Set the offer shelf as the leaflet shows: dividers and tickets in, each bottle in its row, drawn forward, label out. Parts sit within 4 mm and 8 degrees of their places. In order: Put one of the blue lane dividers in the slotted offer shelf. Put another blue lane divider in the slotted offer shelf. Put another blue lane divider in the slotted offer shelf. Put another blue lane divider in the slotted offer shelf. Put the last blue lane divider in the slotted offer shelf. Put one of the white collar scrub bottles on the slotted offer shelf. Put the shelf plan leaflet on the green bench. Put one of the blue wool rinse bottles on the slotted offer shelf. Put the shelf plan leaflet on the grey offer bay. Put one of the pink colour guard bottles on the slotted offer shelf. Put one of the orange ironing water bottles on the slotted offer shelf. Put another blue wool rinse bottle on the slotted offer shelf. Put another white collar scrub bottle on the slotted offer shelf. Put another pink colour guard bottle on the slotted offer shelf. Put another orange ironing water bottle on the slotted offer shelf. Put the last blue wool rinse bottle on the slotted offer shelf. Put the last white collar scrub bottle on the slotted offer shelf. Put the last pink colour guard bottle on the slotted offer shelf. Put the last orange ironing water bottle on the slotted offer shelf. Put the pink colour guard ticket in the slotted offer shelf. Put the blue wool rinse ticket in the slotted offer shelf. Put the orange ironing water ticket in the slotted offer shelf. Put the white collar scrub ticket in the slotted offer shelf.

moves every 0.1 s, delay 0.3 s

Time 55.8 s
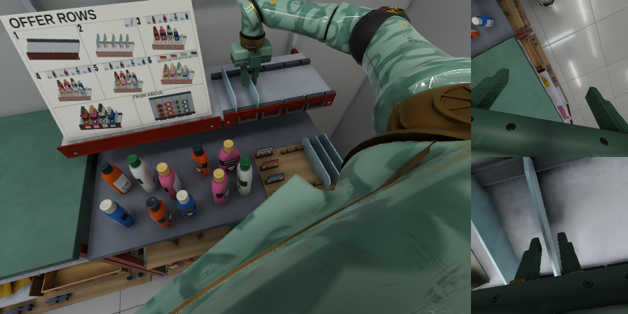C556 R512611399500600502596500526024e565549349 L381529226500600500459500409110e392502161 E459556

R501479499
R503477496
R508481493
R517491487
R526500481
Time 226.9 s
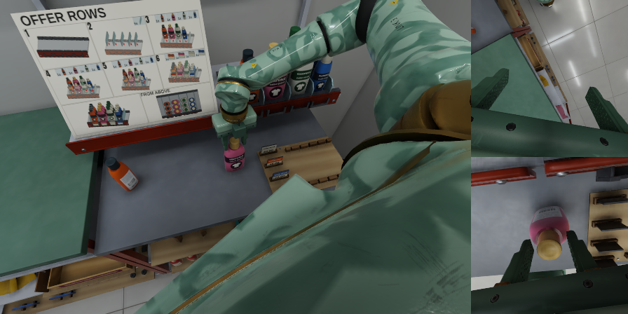C556 R500630350500600501593499537048e563539351 L381529226500600500459500409110e392502161 E459556

R500499499500500500460
R500499499500500500490
R500493500500500500490
R500483500500500500490
R500469502
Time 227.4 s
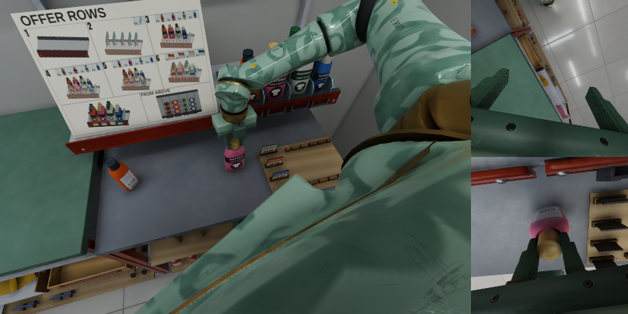C556 R500630350501600501592499538029e563539351 L381529226500600500459500409110e392502161 E459556

R500456506499500501500
R501446510499499501500
R501441513499497501500e514475495
R500437515499497502500e512476494
R500437516499497503500e513478493
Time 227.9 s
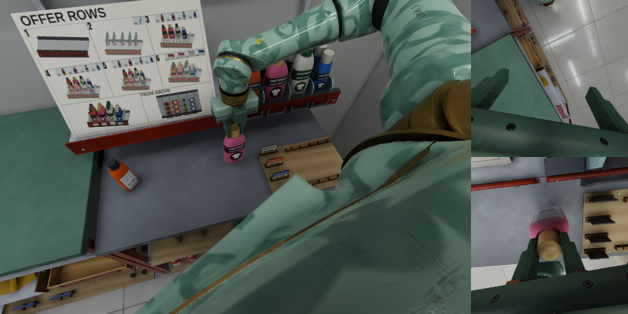C556 R500611353500600500592500538029e568532350 L381529226500600500459500409110e392502161 E459556

R500438519500497504500e511479493
R500440523501497505500
R499441529503497505500
R500442532505497506500
R500445535506497507500
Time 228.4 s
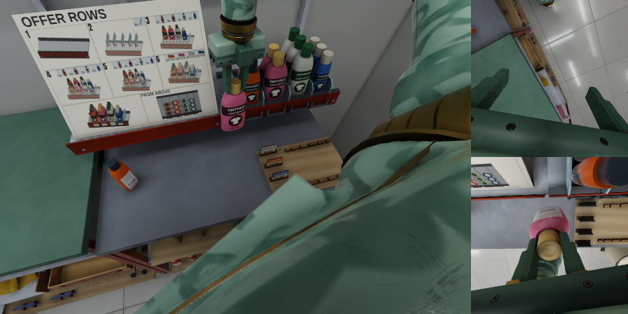C556 R500582362495600499590505543029e573522347 L381530227500600500460500409110e392502161 E459556

R500448539507498507500
R501459541506500505500
R503474544505503504500
R507490545504505501500
R515506543501506498500
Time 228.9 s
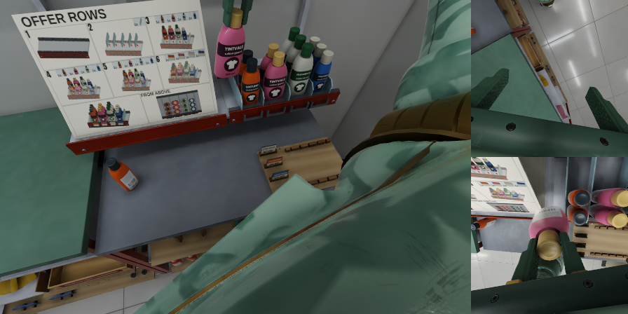C556 R500553380483598507587511548029e574514345 L381530227500600500459500409110e392502161 E459556

R525517539498508495500
R538527534495510491500
R543531528494510489500
R541531521494508491500
R531528514496505493500
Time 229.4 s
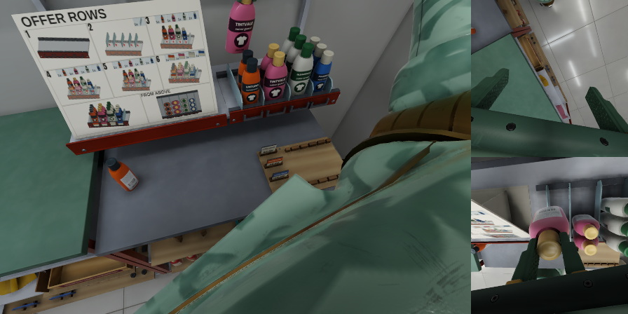C556 R511555404490599508593506536029e565513347 L381530227500600500459500409110e392502161 E459556

R517523507498503496500
R507515502
R502506500
hold
hold
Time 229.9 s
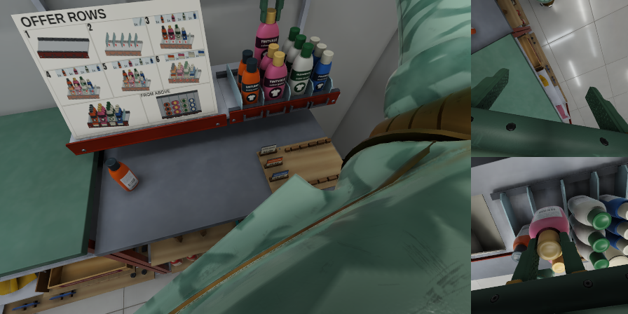C556 R525568411501600501596499528029e563517349 L381530227500600500459500409110e392502161 E459556

R501507497e502498500
R502515495e506503500
R502522495499500500500
R501526497
R500523499
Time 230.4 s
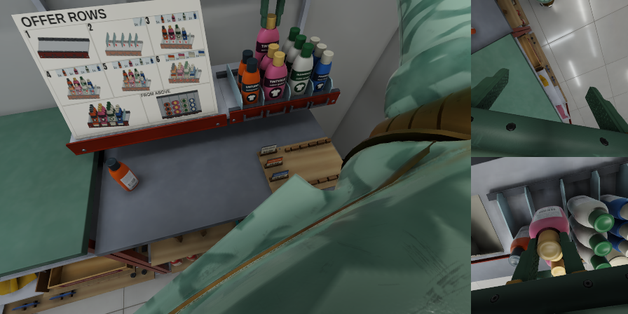C556 R525573410501600501596499528029e565518349 L381530227500600500459500409110e392502161 E459556

R500517499
R501511498
R501507498
R500504499
hold
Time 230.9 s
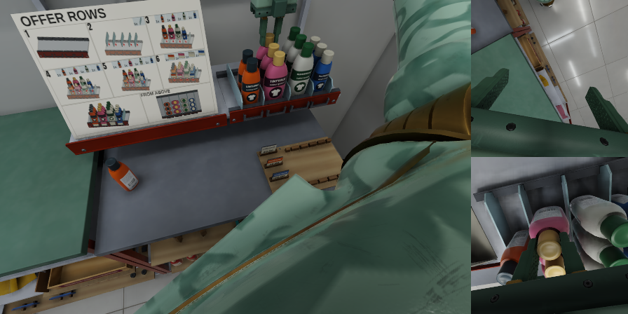C556 R525584410501600500596499528029e566523349 L381530227500600500459500409110e392502161 E459556

hold
hold
R500499500500500500500
hold
hold
hold
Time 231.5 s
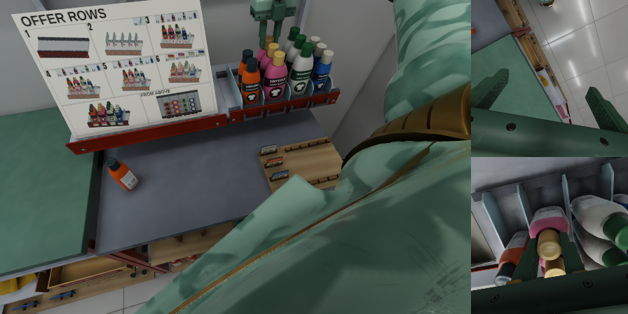C556 R525585410501600501596499528029e566523350 L381530227500600500459500409110e392502161 E459556

R500500500500500500513
hold
hold
hold
R501499499
R501491499
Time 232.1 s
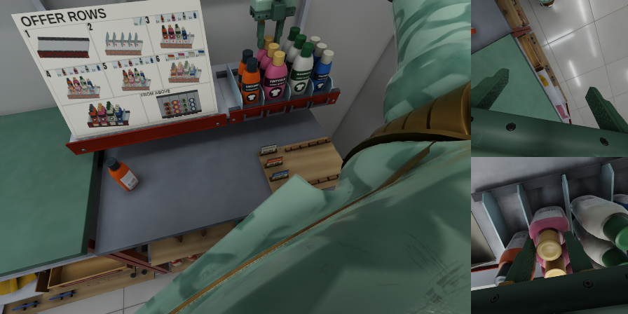C556 R525585410501600501596499528042e565523350 L381530227500600500459500409110e392502161 E459556

R500481499
R499476498500501500500
R498475496500502500500
R493483488500505500500
R487493478500510500500
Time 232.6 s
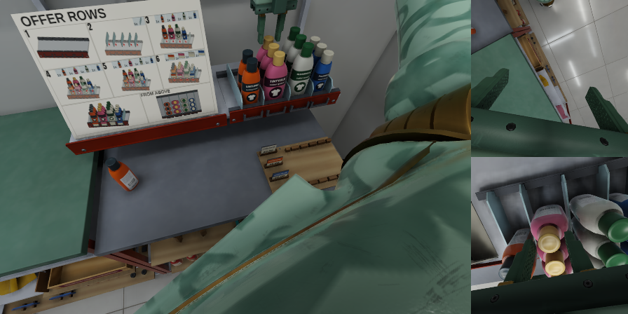C556 R525578409501600501596499527042e566521349 L381530227500600500459500409110e392502161 E459556

R481500467500515500500
R475503458500520500506
R471505452499523500500
R470507450499524500500
R469510448499524500500
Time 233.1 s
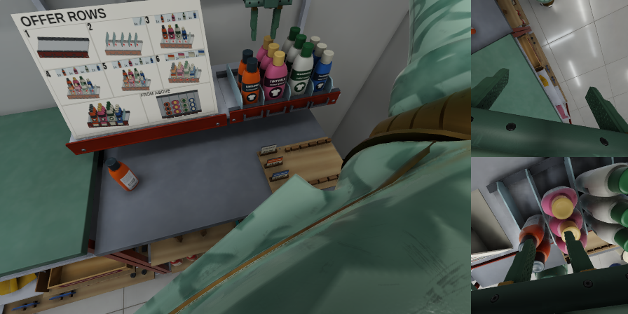C556 R518574398501600502600499509042e570519347 L381530227500600500459500409110e392502161 E459556

R469513449499524500500
R469517450499525501500e487504505
R470519450499525501500
R471519451499524500500
R470520450499524500500
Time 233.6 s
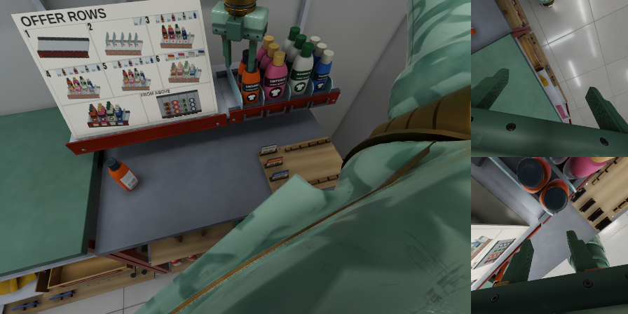C556 R499581369501600502591500460048e569522348 L381530227500600500459500409110e392502161 E459556

R472519454499522501500
R476516459499520501500
R481513468499516501500
R487509478500511500500
R493505487499506500500
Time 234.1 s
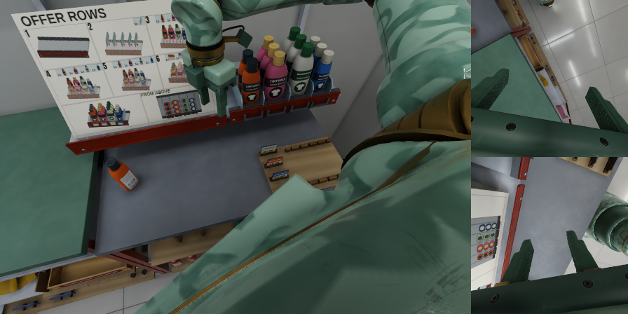C556 R484591344500600501567501425048e556526352 L381530227500600500459500409110e392502161 E459556

R497502495
hold
hold
hold
B502504500
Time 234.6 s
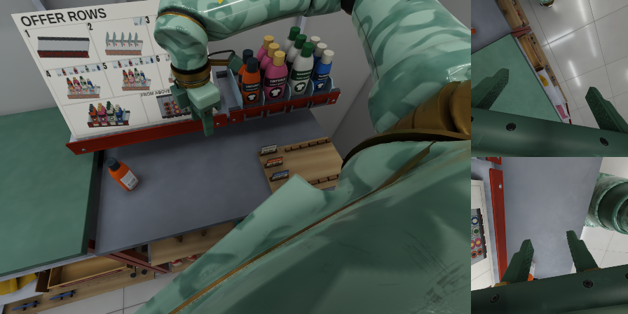C556 R480593337500600500558500419048e551528353 L381530227500600500459500409110e392502161 E459556

B507512500
B511519499
B511517499
B506509500
hold
hold
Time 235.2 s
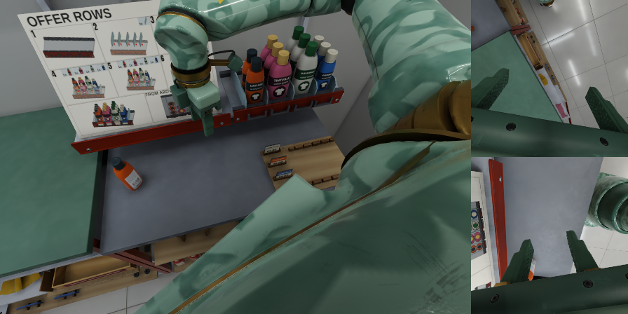C556 R481593337500600500558500419048e550528353 L381530226500600500460500409110e392502161 E459556

hold
hold
hold
hold
hold
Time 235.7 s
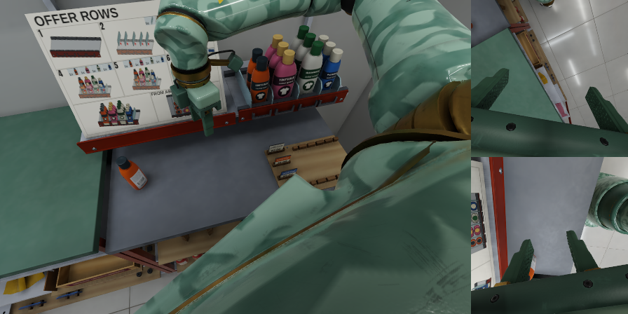C556 R480593337500600500558500419048e550528353 L381529226500600500460500409110e391502161 E459556

hold
hold
R490504499500504500500
R479509499500508500500
R467514498500512500500
